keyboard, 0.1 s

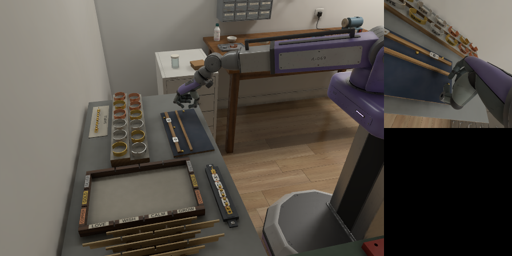R -30 619 1057, 0 100 -1, -100 0 7, 2, tips 17 32 104, 18 64 105, 6 36 86, -8 31 79, -18 32 70. Base. Camera 652, -1 56 83, 100 1 0

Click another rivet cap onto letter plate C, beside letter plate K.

> a2 f5 w6 e1
